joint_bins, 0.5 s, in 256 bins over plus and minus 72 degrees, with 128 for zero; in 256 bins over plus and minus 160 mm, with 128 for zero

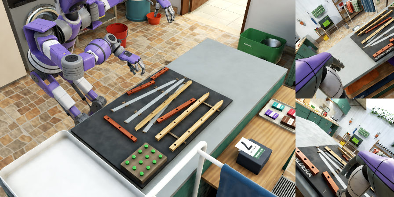R joints 124 30 -95 126 33 -91 95, 521 -14 97, 31 1 -95, 95 4 31, 34, tips 15 22 124, 23 71 125, 6 71 125, -10 40 66. L joints 123 85 -60 106 94 -82 8, 470 388 230, 0 0 -100, -97 25 0, 96, tips 15 12 123, 21 -106 124, 4 -106 125, -13 -107 122. Torso joints 342. Base. Camera 1160 -1115 1007, -35 67 -65, 89 47 0

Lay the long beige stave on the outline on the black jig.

128 128 128 129 128 128 128 90 128 128 128 128 128 128 128 128 128 128 128 128 128 128 128 129 128 128 128 255 128 128 128 128 128 128 128 128 128 128 128 128 128 233 154 112
